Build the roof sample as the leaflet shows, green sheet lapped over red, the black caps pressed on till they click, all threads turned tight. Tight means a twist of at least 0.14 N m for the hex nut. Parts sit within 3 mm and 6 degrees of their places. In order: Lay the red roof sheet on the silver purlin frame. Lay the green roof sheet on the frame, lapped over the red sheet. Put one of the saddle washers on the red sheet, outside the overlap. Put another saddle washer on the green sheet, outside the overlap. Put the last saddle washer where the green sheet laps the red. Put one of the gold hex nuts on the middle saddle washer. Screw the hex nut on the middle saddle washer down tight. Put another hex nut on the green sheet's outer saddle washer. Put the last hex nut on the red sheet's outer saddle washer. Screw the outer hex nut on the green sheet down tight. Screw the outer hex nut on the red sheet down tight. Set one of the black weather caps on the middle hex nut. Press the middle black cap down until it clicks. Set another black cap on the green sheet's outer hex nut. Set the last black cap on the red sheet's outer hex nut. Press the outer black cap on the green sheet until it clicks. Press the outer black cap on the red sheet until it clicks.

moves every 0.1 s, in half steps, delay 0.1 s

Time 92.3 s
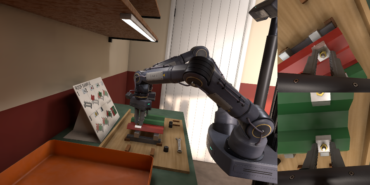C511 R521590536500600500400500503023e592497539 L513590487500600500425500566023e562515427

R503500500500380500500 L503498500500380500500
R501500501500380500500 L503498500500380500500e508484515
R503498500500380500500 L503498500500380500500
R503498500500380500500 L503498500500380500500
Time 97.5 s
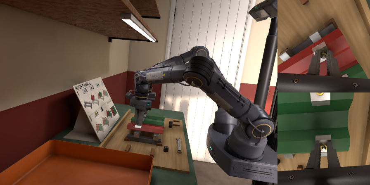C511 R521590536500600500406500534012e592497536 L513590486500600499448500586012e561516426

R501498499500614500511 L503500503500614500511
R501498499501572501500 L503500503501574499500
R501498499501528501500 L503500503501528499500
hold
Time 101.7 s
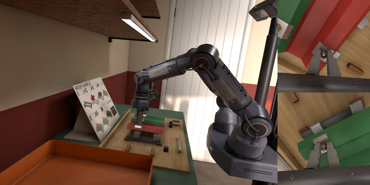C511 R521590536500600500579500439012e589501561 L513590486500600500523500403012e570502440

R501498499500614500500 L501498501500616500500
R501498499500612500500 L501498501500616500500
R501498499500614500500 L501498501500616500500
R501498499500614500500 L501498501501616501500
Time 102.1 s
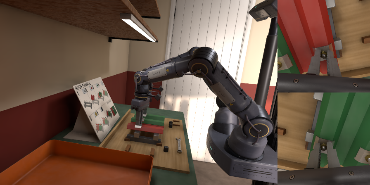C511 R521590536500600500509500400012e590499555 L513591486500600500445500417012e567506435

R501498499500614503500 L501498501501616501500e485524478
R501498499501610501500 L501498501500612500500
R501498499500602500500 L501498501500602500500
R501498499500590500500 L501498501500590500500
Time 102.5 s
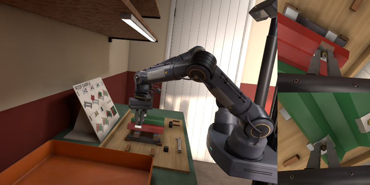C511 R521591536500600500428500431012e591497547 L513591486500600500400500492012e564510431

R501498499499574501500 L501498501501574501500
R501498499499562501500 L501498501501564501500
R501498499500550500500 L501498501500552500500
R501498499500544500500 L501498501500544500500
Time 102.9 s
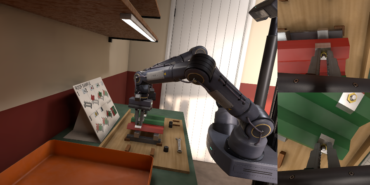C511 R521591536500600500406500466012e591497544 L513591486500600500406500534012e563512429

R501498499500536500500 L501498501500536500500
R501498499499530501500 L501498501501530501500
R501498499499526501500 L501498501501526501500e493510493
R503498500500520500500 L501498501501522501500
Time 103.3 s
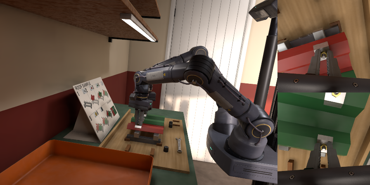C511 R521591536500600500401500490012e591497541 L513591486500600500416500555012e563513428

R503498500500518500500 L501498501500518500500
R503498500500514500500 L501498501500514500500
R503498500500510500500
hold
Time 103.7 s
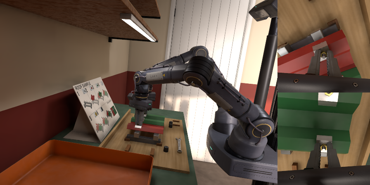C511 R521591536500600500400500501012e591496540 L513591486501600500423500563013e562514427

hold
R503498500500502500511 L501498501499502501511
hold
hold
hold
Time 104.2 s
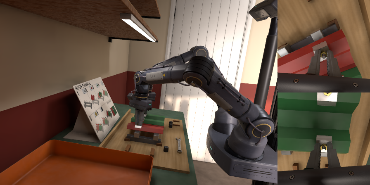C511 R521591536500600500400500501012e591496540 L513591486500600500423500564013e562514428

hold
R501498501
R501496501 L503496500
R503482500 L504480501
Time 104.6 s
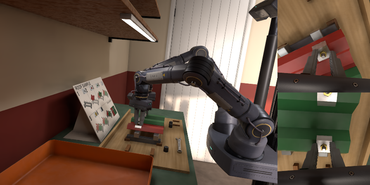C511 R521590536500600500400500502023e592496540 L513590487500600500424500564024e562514428

R507466501499496501500 L503464506501496501504
R520462502499480501500 L505462518501476501500
R534468504500464500512 L507468536500454500500
R557482506500448500500 L513480560500438500500
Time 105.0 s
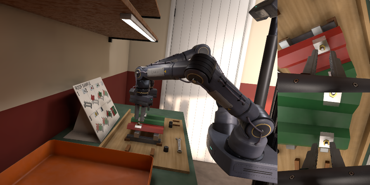C511 R524584536500600500400500493023e595494541 L514584489500600500417500555024e563512429

R575494507500440500500 L515492579500432500500
R597504507500434500500 L516498583500430500500
R604508508501430499500 L515500573500434500500e491510560
R604510508501428499500 L511498550500452500500
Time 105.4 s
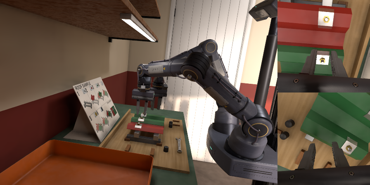C511 R543584538500600500417500445035e609485550 L516583506500600500400500505028e562511444

R598512506500428500500 L507500536500472500500
R581520506500430500500 L505500518501488501500
R561530504501432499500
R541542502501438499500
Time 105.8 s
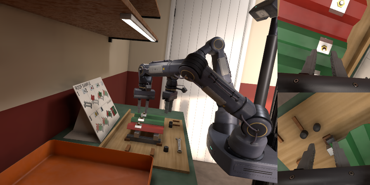C511 R559588539499600500450500414035e619482556 L517583512500600500400499491028e562512448

R527550500500446500500
R518546501500460500500
R511532500500478500500
R506516500500490500500
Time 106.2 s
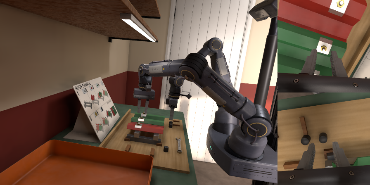C511 R564597539500600500482500402035e617483558 L517583511500600500400500491028e562512448

hold
hold
hold
L501510499
L501524499
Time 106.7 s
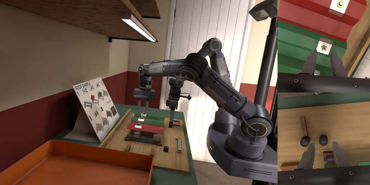C511 R564599539500600500484500401035e616483558 L517584511499600500400499491028e562512448

L501530499
L503526500
L503518500
L501510499
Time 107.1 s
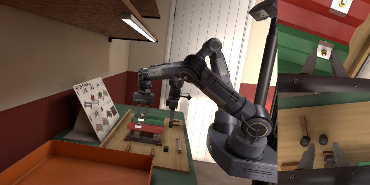C511 R564599539500600500484500401035e615483558 L517589511500600500400500491028e561513448

L501504499
hold
hold
L501498499500500500473
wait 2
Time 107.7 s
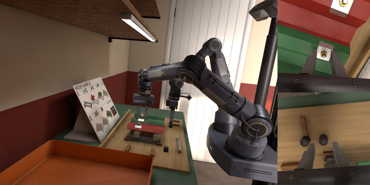C511 R564599539500600500484500401035e615483558 L517590511500600500400500491028e561514448

L503498500
hold
hold
hold
L501498501500510500500
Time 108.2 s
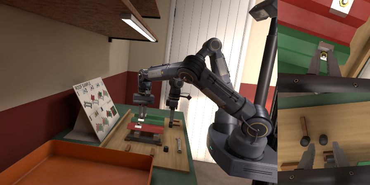C511 R564599539500600500484500401035e615483558 L517590511500600500400500491012e561514448

L501498501500520500500
L503498500500524500500
L503498500500522500500
L503498500500518500500
